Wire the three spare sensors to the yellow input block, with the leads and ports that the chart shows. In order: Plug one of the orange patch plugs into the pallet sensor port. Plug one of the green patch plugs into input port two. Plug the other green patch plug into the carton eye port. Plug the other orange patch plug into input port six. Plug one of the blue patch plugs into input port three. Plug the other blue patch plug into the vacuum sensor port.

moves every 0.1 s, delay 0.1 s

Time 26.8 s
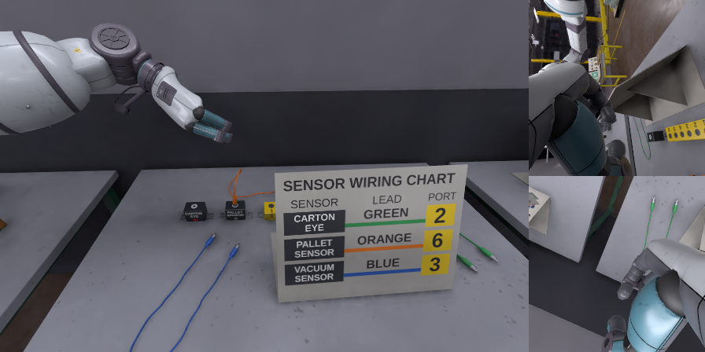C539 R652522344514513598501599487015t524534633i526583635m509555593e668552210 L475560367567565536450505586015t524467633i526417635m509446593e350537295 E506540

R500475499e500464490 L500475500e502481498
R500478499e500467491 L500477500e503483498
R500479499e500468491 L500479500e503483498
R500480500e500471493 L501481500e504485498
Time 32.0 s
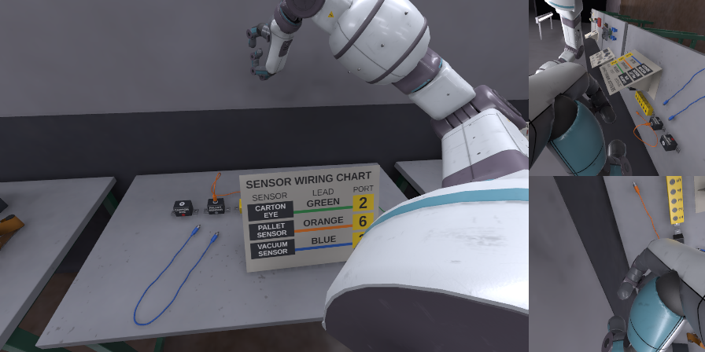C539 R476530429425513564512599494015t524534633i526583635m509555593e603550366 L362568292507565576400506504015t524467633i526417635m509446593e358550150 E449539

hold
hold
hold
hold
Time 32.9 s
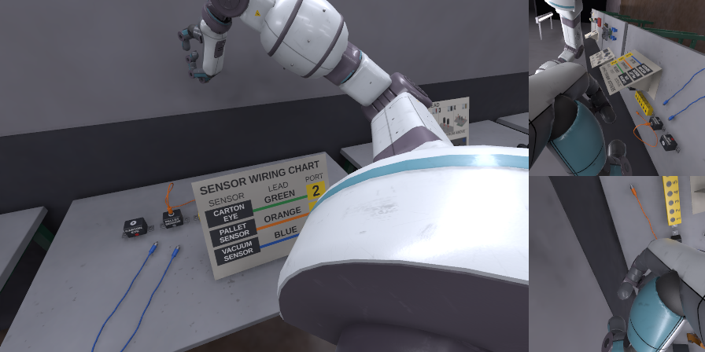C539 R444531422416517552515599492015t524533633i526583635m509555593e579549382 L354568268494565576401506487015t524467633i526417635m509446593e375550127 E439539

R540518504479517492500e502499499
R548523508477521490500e502505499
R552529511476522488500e499514500
R554529515477524488500e497517500
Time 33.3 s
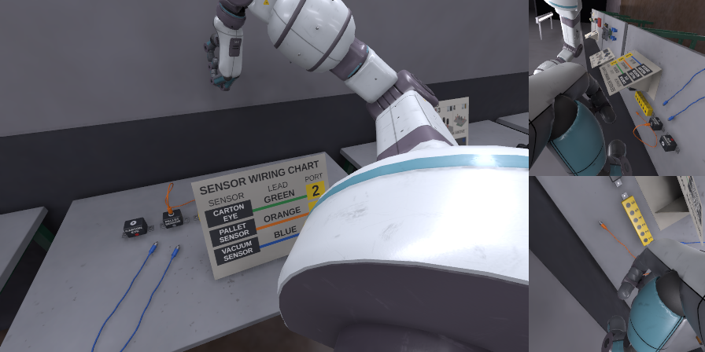C538 R462540425434541563519590461015t524533633i526583635m509555593e581548382 L354568268494565576401506487015t524467633i526417635m509446593e374550127 E439539

R554532517478525488500
R548529516482523490500
R542524514485521491500
R537523512487519492500e507501497
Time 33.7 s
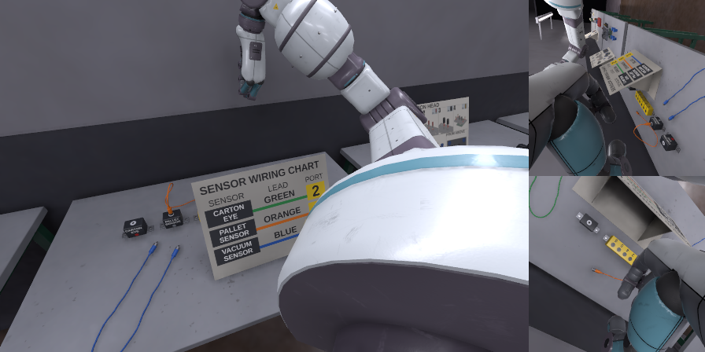C539 R484553431462567564514572432015t524533633i526583635m509555593e580557381 L353568268494565576401506487015t524467633i526417635m509446593e375550127 E439539

R532520511489517493500e513490496
R528519510490515494500e515488495
R526516509491514495500e514489495
R526517509491514495500e513490495
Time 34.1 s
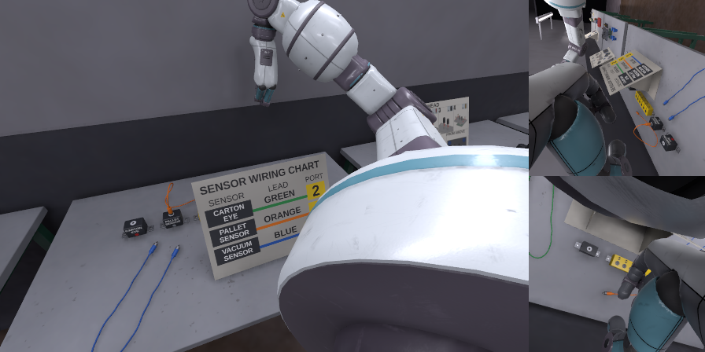C539 R497561435482579559502560420015t524533633i526583635m509555593e583557380 L354568268494565576401506487015t524467633i526417635m509446593e375550127 E439539

R526519509491514495500e512493495
R525518508492514496500e511495495
R525518508492514496500e509496496
R525518507491514497500e509496496
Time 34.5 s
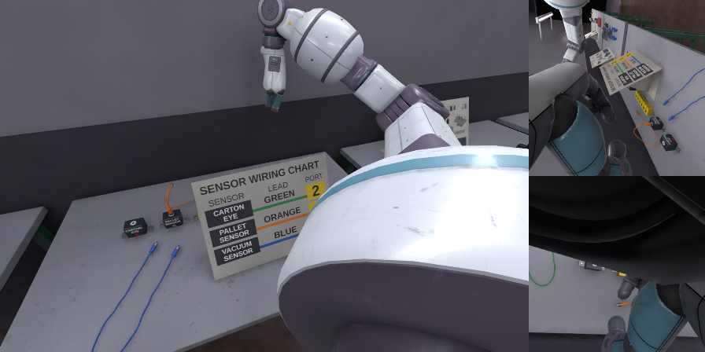C539 R509569438498586551489550414015t524533633i526583635m509555593e588554378 L353568268494565576401506487015t524467633i526417635m509446593e375550127 E439539

R527521507490516497500e510498495
R530524507490518496500e511500494
R534528507489520495500e510503494
R538532505487523496500e511507493
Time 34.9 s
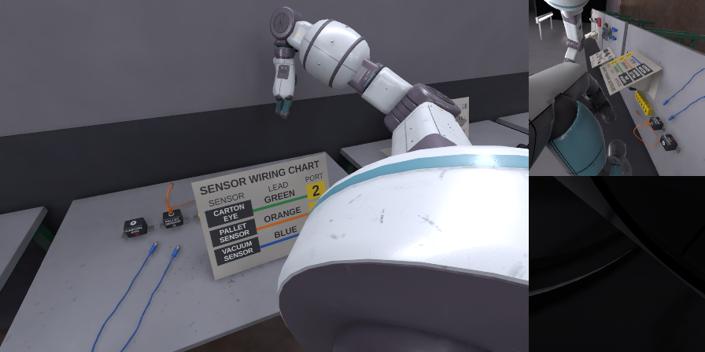C539 R521578440513592537471539413015t524533633i526583635m509555593e592553376 L354568268494565576401506487015t524467633i526417635m509446593e375550127 E439539

R542537502485527496500e514509491
R545543498483529496500
R545545493483530497500
R542544487483530498500
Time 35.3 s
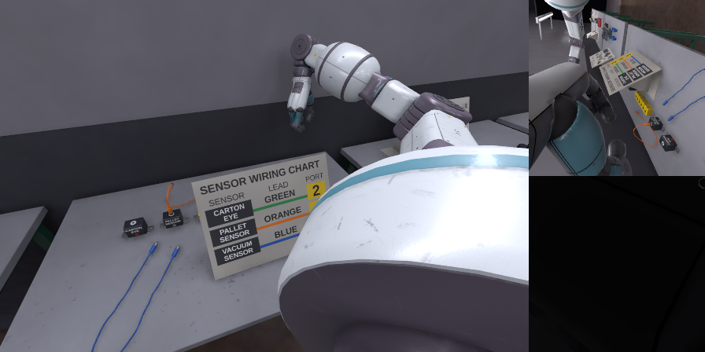C539 R540593439527596507440523423015t524533633i526583635m509555593e598556372 L354568268494565576401506487015t524467633i526417635m509446593e375550127 E439539

R541547480483529498500
R539549474483528498500
R536550470483528499500
R533550466484526500500
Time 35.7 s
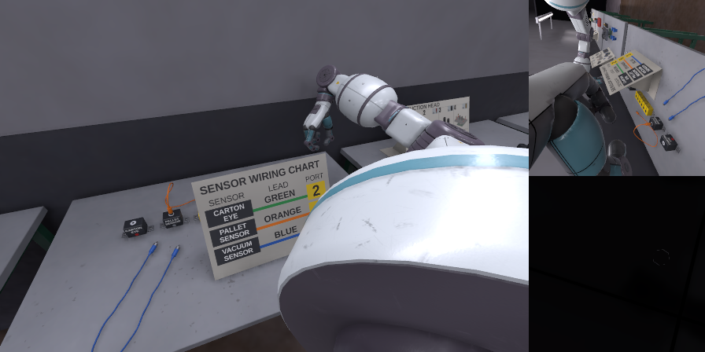C539 R556612429526593473414510450015t524533633i526583635m509555593e606570363 L354568268494565576401506487015t524467633i526417635m509446593e375550127 E439539

R530550464485525501500
R527549462485523501500
R524549461486521501500e526523458
R519548462489516501500e528503465
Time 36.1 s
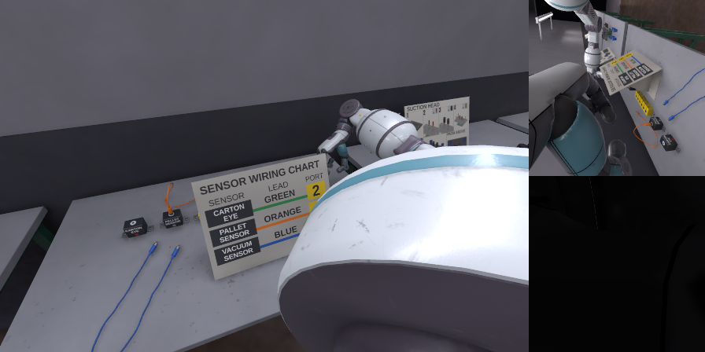C539 R568632412511584446402502482015t524533633i526583635m509555593e616585347 L354568268494565576401506487015t524467633i526417635m509446593e375550127 E439539

R516547464493510500500e528485474
R512542472497505500500e520486482
R507533481
R502520490
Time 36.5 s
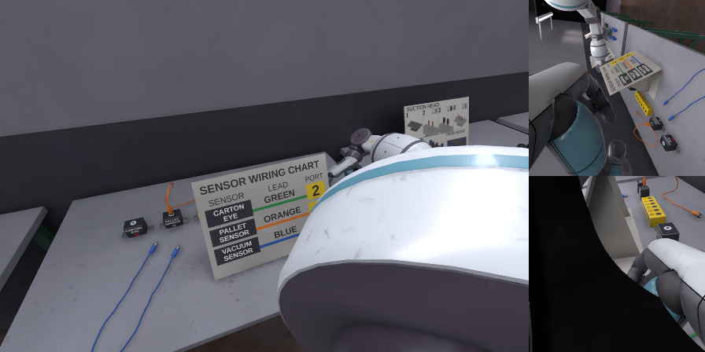C539 R573652398503579438400501495015t524533633i526583635m509555593e627584335 L354568268494565576401506487015t524467633i526417635m509446593e375550127 E439539

hold
hold
hold
R500500500
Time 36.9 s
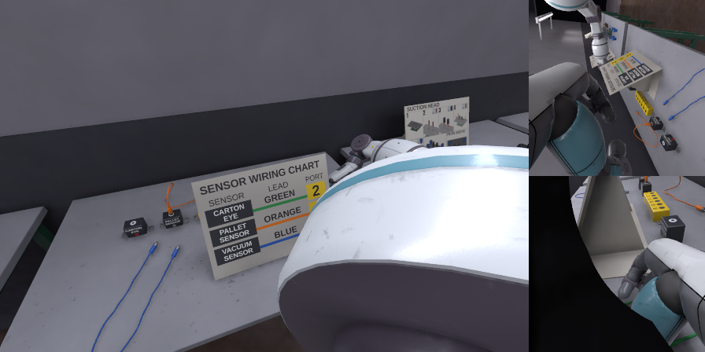C539 R574654397503579438400500495015t524533633i526583635m509555593e627585334 L354568268494565576401506487015t524467633i526417635m509446593e375550127 E439539

hold
R500500497
R501501489
R503503479
R505506470
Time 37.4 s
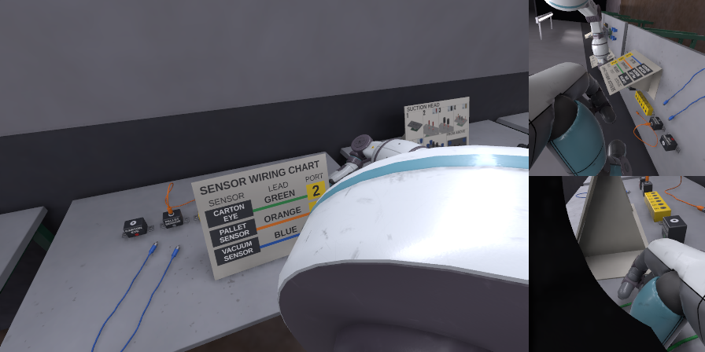C539 R574654395503579439400500495015t524533633i526583635m509555593e628585332 L354568268494565576401506487015t524467633i526417635m509446593e375550127 E439539

R505509468
R503514477
R501516489
R499516497
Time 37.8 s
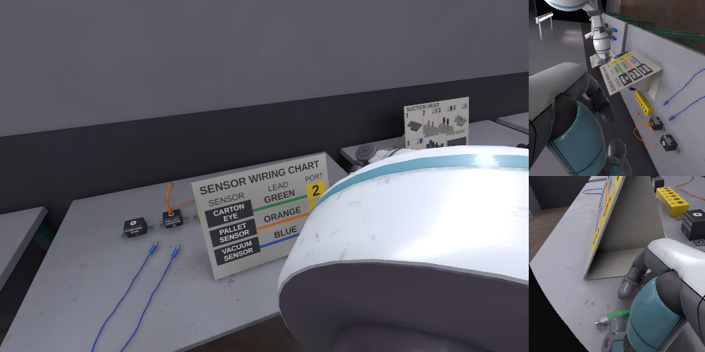C538 R575658384504579439400501495015t524533633i526583635m509555593e633586323 L354568268494565576401506487015t524467633i526417635m509446593e374550127 E439539

R499512499
R500506500
Rt498502501i500499501
Rt498505501i500496501
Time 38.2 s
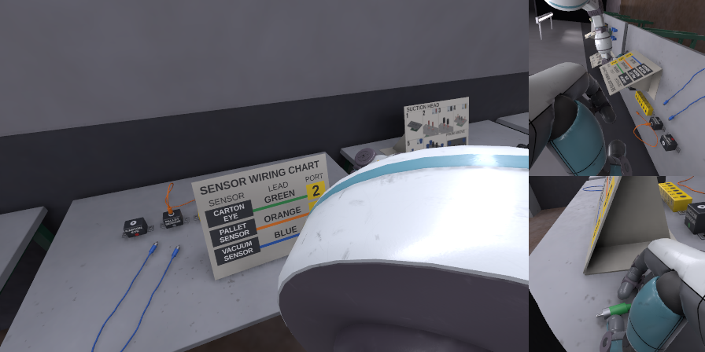C538 R575661384503579439400500495015t526533633i526582634m509555593e633588323 L354568268494565576401506487015t524467633i526417635m509446593e375550127 E439539

hold
Rt498504500i500496501
Ri500496501
Ri500496501
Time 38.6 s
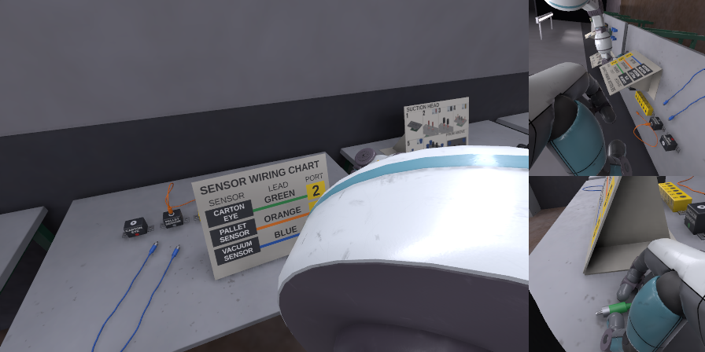C538 R575661384503579439400500495010t527537633i527579635m509555593e633588323 L354568268494565576401506487015t524467633i526417635m509446593e375550127 E439539

Rt498502500i500496500
Rt498503500i500496500
Ri500496500
Rt498500500i500500501
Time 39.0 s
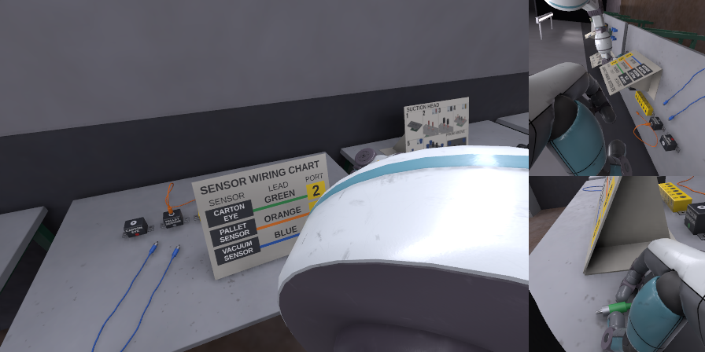C538 R575661384503579439400500495006t526538633i527575635m509555592e633588323 L354568268494565576401506487015t524467633i526417635m509446593e375550127 E439539

Rt498502499i500498499m500500499
Rt498505499i500496499m500499496
Rt498505499
Rt498505499m500500496
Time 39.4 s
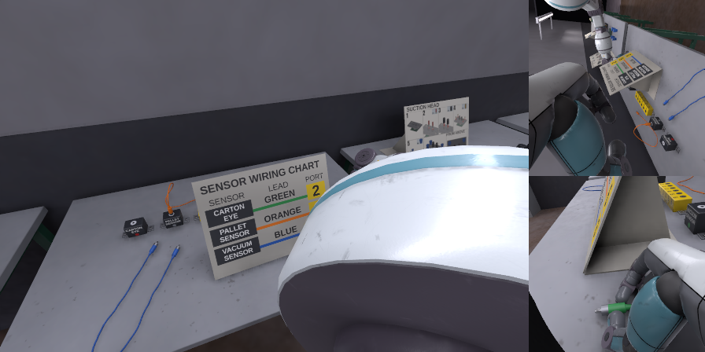C538 R575661384503579439400500495004t527539632i527573634m509554591e633588323 L354568268494565576401506487015t524467633i526417635m509446593e375550127 E439539

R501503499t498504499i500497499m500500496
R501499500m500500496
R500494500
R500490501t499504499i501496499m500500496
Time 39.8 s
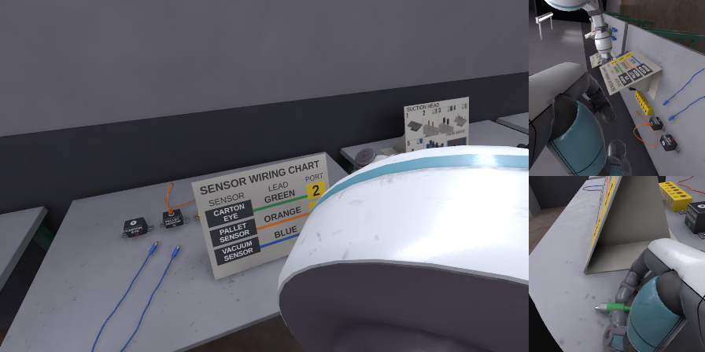C539 R575661383503579439400501495000t526542632i527571634m509554586e633587323 L354568268494565576401506487015t524467633i526417635m509446593e375550127 E439539

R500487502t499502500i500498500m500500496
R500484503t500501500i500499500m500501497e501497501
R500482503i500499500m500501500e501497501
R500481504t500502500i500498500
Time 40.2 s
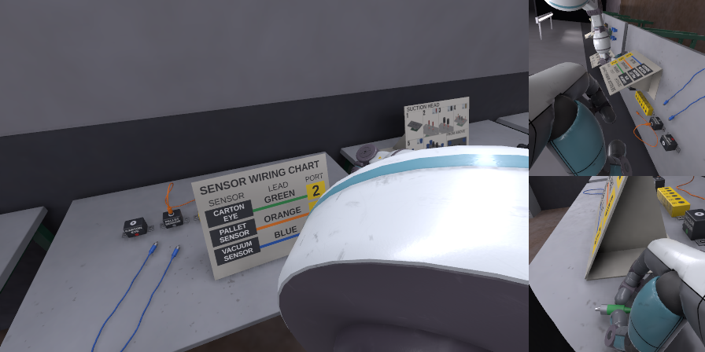C539 R575656384503579439400500495000t524542633i527571634m509554581e634586322 L354568268494565576401506487015t524467633i526417635m509446593e375550127 E439539

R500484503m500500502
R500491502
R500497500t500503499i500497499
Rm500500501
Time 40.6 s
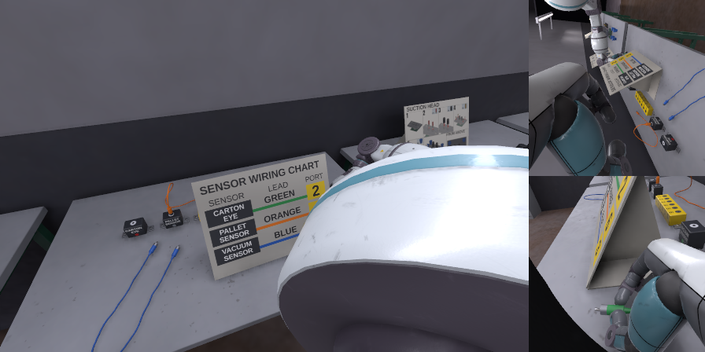C539 R575650385503579439400500495000t524542633i527571635m509555583e634584323 L354568268494565576401506487015t524467633i526417635m509446593e375550127 E439539

hold
Rt501503499
hold
hold
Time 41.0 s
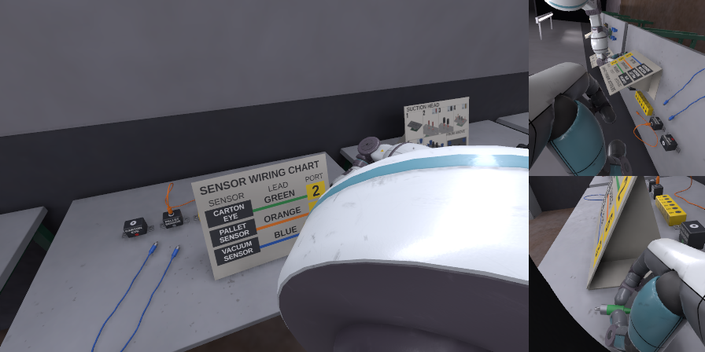C539 R575650385503579439400500495000t524542633i527571635m509555584e634584323 L354568268494565576401506487015t524467633i526417635m509446593e375550127 E439539

hold
R501488504503499500500i501496498
R502475512508497501500t500504498m500500499
R501467529513495501500m500500498
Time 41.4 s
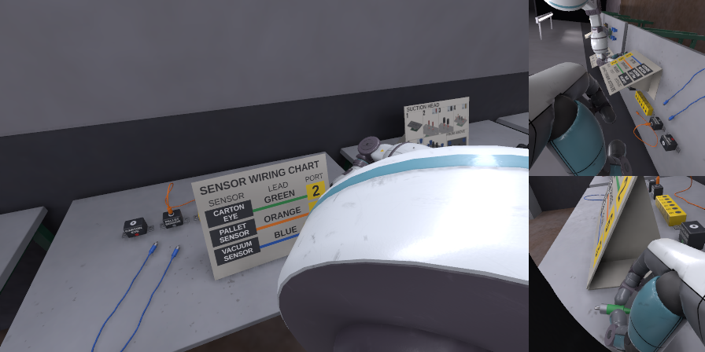C539 R575649385504580440400500495000t525543633i527571635m509555584e634583322 L354568268494565576401506487015t524467633i526417635m509446593e375550127 E439539

R498467544516494500500t500505498i501495498m500501497
R490470556518491500500m500501497
R481475559518488500500t501506498i501494497m500501497
R467478554517484502500t501507497i501493496
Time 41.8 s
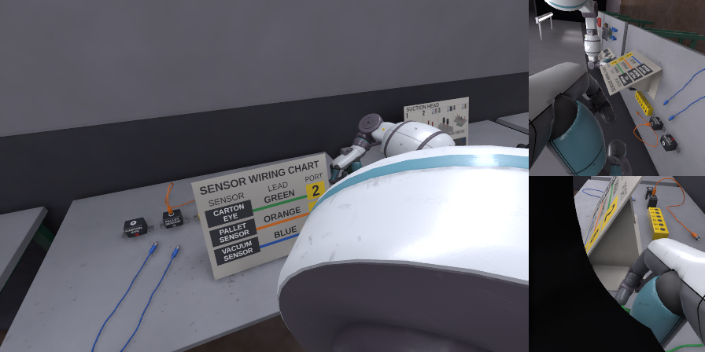C538 R573635406508592462401502484000t525543633i527570636m509556580e630577335 L354568268494565576401506487015t524467633i526417635m509446593e374550127 E439539

R455481545516482503500t501508497i501492496
R443482532514480505500t501509496i502491495
R437484521512479507500
R433486511509479509500
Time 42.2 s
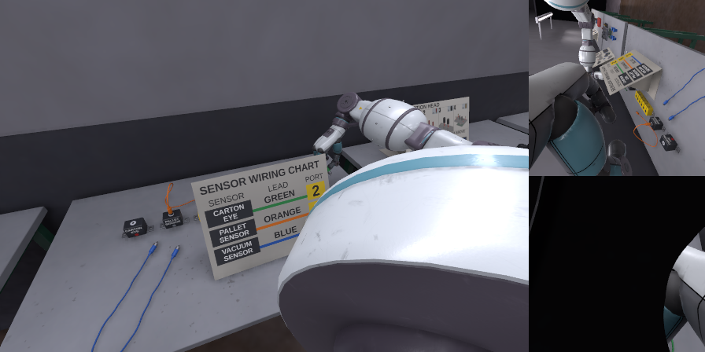C539 R558628422510598481407502463000t525543633i527570636m509556579e622573347 L354568268494565576401506487015t524467633i526417635m509446593e375550127 E439539

R433488504507479511500
R432490498505478513500
R432492493504477514500
R432494489504477516500
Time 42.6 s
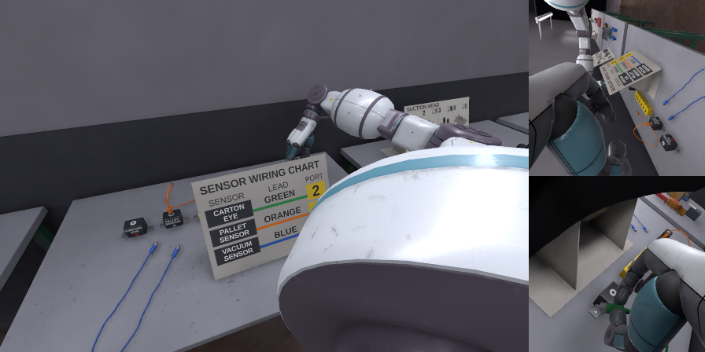C539 R530623426500600493423495436000t525543633i528570636m509556579e610568360 L354568268494565576401506487015t524467633i526417635m509446593e375550127 E439539

R433495486503477518500
R435497483502477519500
R436499480501477520500
R437503476501477522500
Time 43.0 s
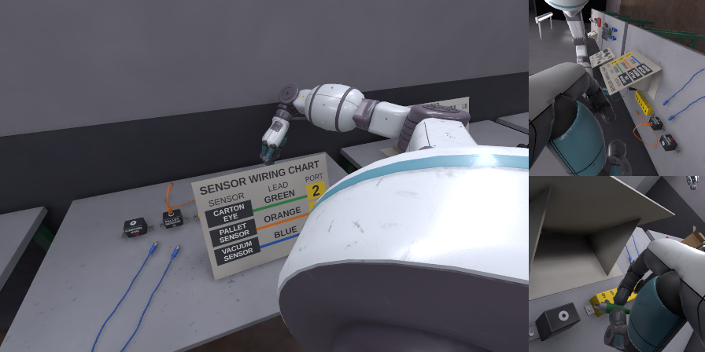C539 R497621419476597493455483412000t525543633i528570636m509556579e594556374 L354568268494565576401506487015t524467633i526417635m509446593e375550127 E439539

R438505473501477523500
R441507471501477524500e446448524
R443510471501477524500e438456522
R446518469500477526500e430466520
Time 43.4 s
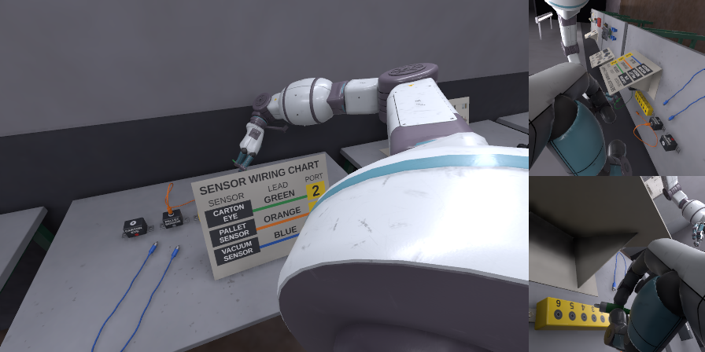C539 R471623408451585483493476403000t525543633i528570636m509556579e573535384 L354568268494565576401506487015t524467633i526417635m509446593e374550127 E439539

R449523469500477527500e424472516
R458529473501479525500e424484512
R468533479501483522500e434500508
R481531487501488517500e456510504
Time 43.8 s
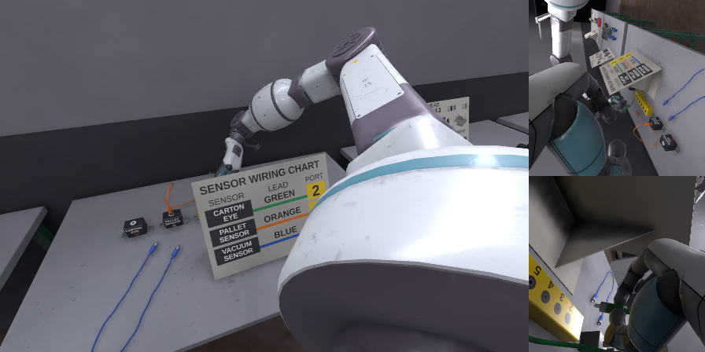C539 R453630397434567467527480406000t525543633i528570636m509556579e549528389 L354568268494565576401506487015t524467633i526417635m509446593e375550127 E439539

R492527493501493510500e474516503
R498515497501497505500
R500506499t500508496i501492496
Rt499505498i500495498m500500499
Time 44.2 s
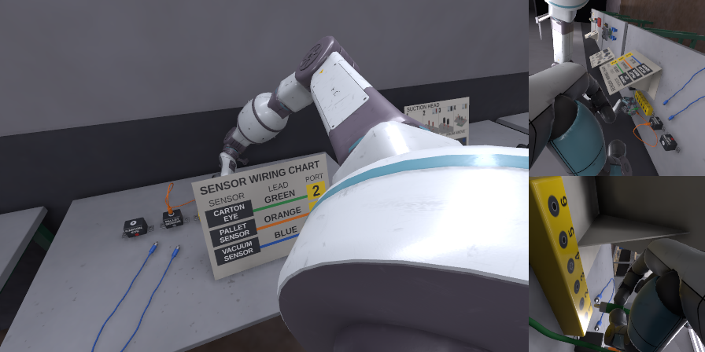C539 R447640392428556459541486410000t525543633i528570636m509556579e536533390 L354568268494565576401506487015t524467633i526417635m509446593e375550127 E439539

Rt499504498
Rm500500501
hold
hold
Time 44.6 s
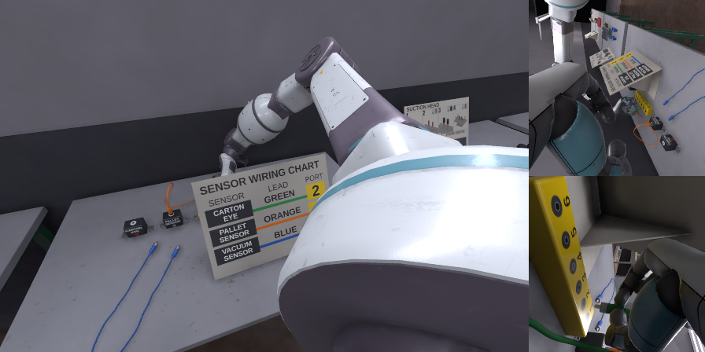C539 R447641393428556459541487410000t525543633i527570636m509556578e536533391 L354568268494565576401506487015t524467633i526417635m509446593e375550127 E439539

hold
hold
R502502500500500502500t500506498
R503504500501500504500i501494497m500500499
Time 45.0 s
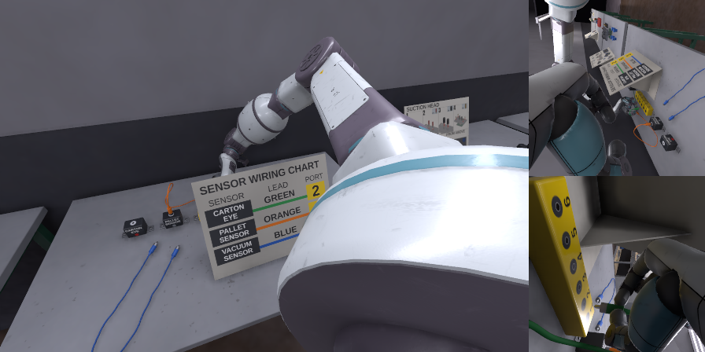C539 R447641393428556459541487410000t525543633i527570636m509556580e536533391 L354568268494565576401506487015t524467633i526417635m509446593e375550127 E439539

R504505500501500506500
R503504500501500506500
R503506500
R501506500
